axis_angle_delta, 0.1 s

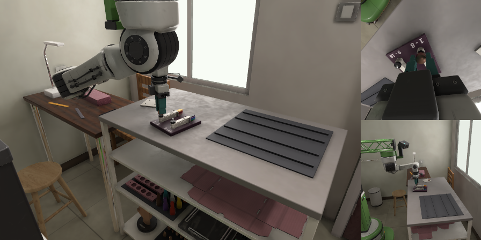R 596 226 923, 0 1 -100, 47 88 1, 27. Base. Camera -81 -412 1321, 71 56 -44, 61 -79 -1

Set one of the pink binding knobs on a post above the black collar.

position: 0.0 0.1 -0.7; gripper: 2.0
base: 0.0 0.0 0.0
